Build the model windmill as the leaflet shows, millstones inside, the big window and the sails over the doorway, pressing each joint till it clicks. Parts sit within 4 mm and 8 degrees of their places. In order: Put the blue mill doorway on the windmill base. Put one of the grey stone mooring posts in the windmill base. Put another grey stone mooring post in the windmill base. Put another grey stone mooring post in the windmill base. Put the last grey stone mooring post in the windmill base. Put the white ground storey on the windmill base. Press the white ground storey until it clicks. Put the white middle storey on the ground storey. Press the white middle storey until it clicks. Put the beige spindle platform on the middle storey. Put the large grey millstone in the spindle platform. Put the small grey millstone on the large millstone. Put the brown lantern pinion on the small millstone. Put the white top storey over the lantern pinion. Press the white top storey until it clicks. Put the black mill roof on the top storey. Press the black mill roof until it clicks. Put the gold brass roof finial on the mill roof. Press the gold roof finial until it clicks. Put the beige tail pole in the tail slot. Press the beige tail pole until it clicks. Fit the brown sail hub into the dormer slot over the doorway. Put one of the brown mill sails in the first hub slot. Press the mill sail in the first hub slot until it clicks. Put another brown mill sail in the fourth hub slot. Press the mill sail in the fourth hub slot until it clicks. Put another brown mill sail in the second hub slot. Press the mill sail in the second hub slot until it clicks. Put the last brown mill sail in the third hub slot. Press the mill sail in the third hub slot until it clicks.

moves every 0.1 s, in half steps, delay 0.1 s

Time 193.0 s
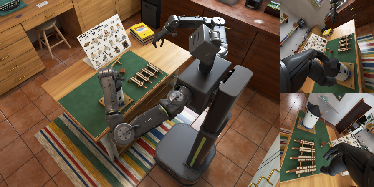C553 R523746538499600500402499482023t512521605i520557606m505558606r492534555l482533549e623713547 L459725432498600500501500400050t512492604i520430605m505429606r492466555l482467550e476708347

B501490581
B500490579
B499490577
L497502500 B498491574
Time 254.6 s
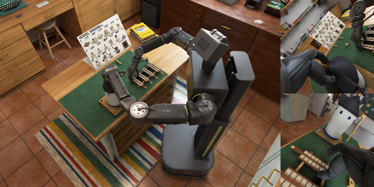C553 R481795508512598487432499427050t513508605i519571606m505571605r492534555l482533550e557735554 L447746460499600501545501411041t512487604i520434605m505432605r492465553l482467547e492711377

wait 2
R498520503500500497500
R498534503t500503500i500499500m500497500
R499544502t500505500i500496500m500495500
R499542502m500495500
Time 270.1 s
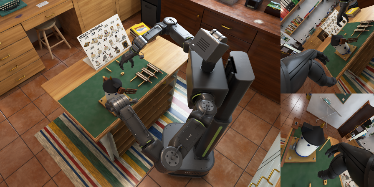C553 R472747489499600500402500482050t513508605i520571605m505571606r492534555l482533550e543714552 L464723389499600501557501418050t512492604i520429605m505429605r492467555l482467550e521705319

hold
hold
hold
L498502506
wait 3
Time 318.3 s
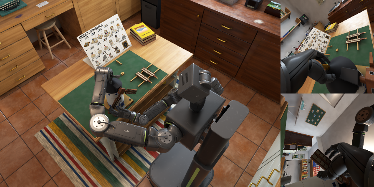C553 R450778427428501569448434447053t513507604i521572605m503572605r492534551l482534545e554786455 L447745460499600502504502400034t514483605i520437606m504438605r492466555l482467550e448715363

Rr500500502l500500503
R504500498t500501500 Lt497483496
R504508485498500503500r500500502l500500501 Lm501519495
R501520470494500508500 Lt496483496
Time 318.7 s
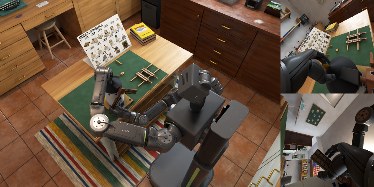C553 R450778427428501569448433447051t513507604i520571605m505571605r492534553l482533549e554786455 L447745460499600502505502400034t514483605i520437606m505438605r492466555l482467550e448715362

R495542465r500500502e482506458 Lt496484496
R491560467493500505500l501500501e479506453 Lm501518495
R487570477e479504455 Li500500499
R486570489 Lt496485496
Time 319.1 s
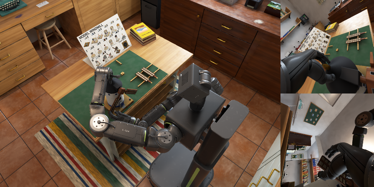C553 R448785421428501570450430449051t513508604i520571605m505571605r492534555l482533550e552787449 L447745460499600502505502400033t513483604i520437606m505438605r492466555l482467550e448715362

R483552505500500500500 L510524497t496486497
R486530517 L510526497m501517496
R495506522 L508528496t496486497
R505490519 L508530496m502516496
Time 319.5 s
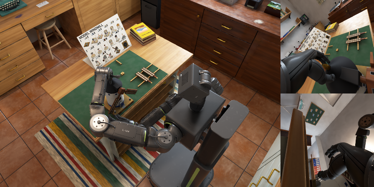C553 R446794422428500570450430449051t513508604i520571605m505571605r492534555l482533550e549787444 L447745460499600502505503400034t513483604i520437605m505438605r492466555l482467550e448715362

R510482516 L508532496t496487497
R512482514 L507534495t495487498i500500501
R513482513 Lt495488498m501516497
R512484514m499499500 L508534496
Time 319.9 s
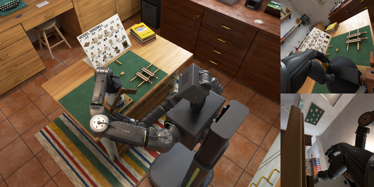C553 R447792424428501569450430449051t513508604i520571605m507572605r492534555l482533550e551787447 L446746460499600503505503400034t513483604i520435605m506436604r492466555l482467550e448715362

R510486513 Lt495489498
Rm495497500 L508534496t498490498
Rm494496500 Li499502500
Rm493495500 Lt499491499m500517498
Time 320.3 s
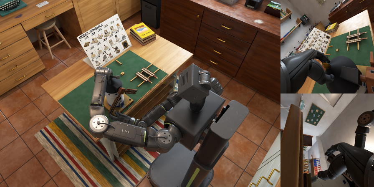C553 R448791425428501569449431448052t513508604i520571605m510574605r492534555l482533550e552787449 L446746460499600503505503400034t510482604i520435606m506436604r492466555l482467550e448715362

Rm493494499 Lt499492499i499503499
Rm492493499
R505490509m492492499 Lt500492499i500503499
R507488511m491492499 Lt500493499
R508486512 Lt501493500m500517499
Rm491491499 L508534496t501494500i500503500
hold
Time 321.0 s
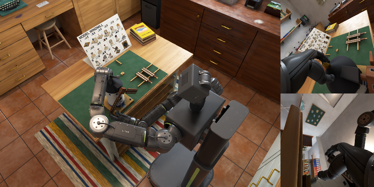C553 R448790425428501569449431448050t513508604i520570605m508571604r492534555l482533550e553787449 L447746460499600504504504400035t512483604i520436605m507436605r492466555l482467550e448715362

Lt500494499
Rm492496500 Lt500494499m499516498
Rm492496501 Lt500495499i499504500
R500492513m492496501
R497498508m491497501 L504530495t501495499
R490504503 L505526497t501496500m498516499
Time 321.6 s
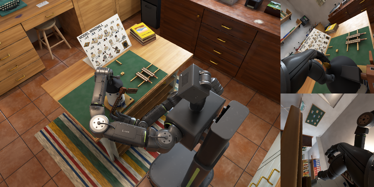C553 R448790424427501569449432447049t513508604i520570605m506569605r492534555l482533550e553787450 L447746460499600504504504400035t512483604i520436605m507437605r492466555l482467550e448716362

R487510500 L505524497
R487512497m494498500 L506520499m498515499
R490510500m496499500 Lt502495499
Rm498500500 Lm500512498
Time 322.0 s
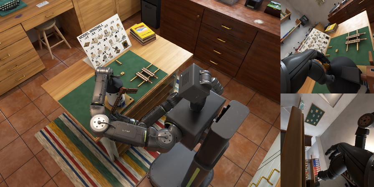C553 R447792424428500569450431448049t513508604i520570605m500567605r492534555l482533550e551787446 L448745460499600503503503400034t511485605i519438605m505439605r492466555l482467550e448715363

Rm500501500 Li501500499
Rm501502500 Lt503493500m500509499
Rm502503500 Lt504493500i501499500
Rm503503500 Lm500508499
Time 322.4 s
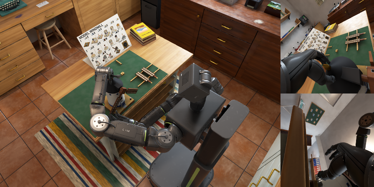C553 R446793424428501570450430449049t513508604i520570605m498568605r492534555l482533550e550787445 L448746460499600503503503400035t511486604i520439605m505440605r492466555l482467550e448715363

Rm504502500 Lt504493499i500498500m500507499
Rm504501500 Li500499500
Rm504500500 Lt505493499m500507499
R500500500 Lm500507500
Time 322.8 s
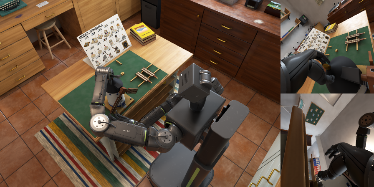C553 R446793423428501570450430449050t513508604i520570605m503571605r492534555l482533550e550787445 L448746460499600502503502400035t511485604i520437605m505439604r492466555l482467550e448715363

Li499500501m500506501
hold
R509506492500498500500 L502506497t505500500i499494500m501500501
R526516477500492500500e511506506 L502482497t505503501i500491500m501496502
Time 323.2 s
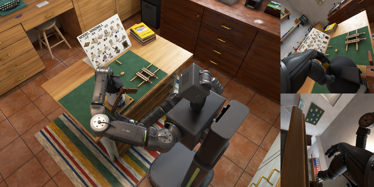C553 R446793423428501570450430449050t513508604i520570605m505571605r492534555l482533550e550787445 L448746460499600502503502400036t512485604i520436606m505438605r492466555l482467550e448715363

R535518469497484498500e519506518 L502454497t505504501m500495502
R534510476491476495500 L504426498t501505500i500498500m500494501
R531500487486468492500 L509418482502504501500t497504500m499495500e506462492
R529494495483464489500 L511426450508512503500i500502500m500496499
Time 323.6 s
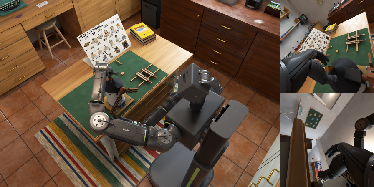C553 R450796419422504562454429447050t513508604i520570605m505571605r492534555l482533550e553788448 L447738459500600501503501400047t516489605i520428606m506432606r492466555l482467550e449712364

R530490501483460486500 L507444414509514502500t497502500
R533484503482460483500 L501462386504512501500m500499499
R537478509484460482500 L494472373500508500500
R543472514485460480500 L491476370496506499500e504506393
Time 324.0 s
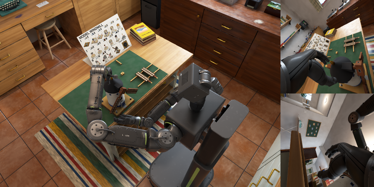C553 R455794418411517541460427444050t513508604i520570605m505571605r492534555l482533550e559786459 L448729445499600505496505400050t513492605i520430606m505429605r492466555l482467550e448710352

R548466520488460480500e538450594 L490476384492504497500e511494406
R551460526489460478500 L492480407491502498500e515484427
R556454532490460477500 L496484438492500497500e513484452
R561450539493460474500 L501492467494500498500
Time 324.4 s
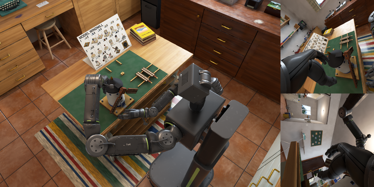C553 R463789420407531518464428441050t513508604i520570605m505571605r492534555l482533550e566779475 L446725426499600502494502400050t513492605i520430606m505429605r492466555l482467550e449709335

R566442545494462472500 L503496487
R571436552497464469500 L502498497
R575430560496466466500
R580424566499470466500
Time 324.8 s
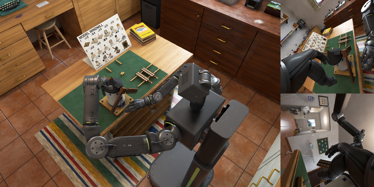C553 R474780427412547497466432436050t513508604i520570605m505571605r492534555l482533550e575763490 L445724424500600500494500400050t513492605i520430606m505429605r492466555l482467550e450708332

R583422576502474463500
R580422582503480461500
R578426588503486461500
R574430593504492460500
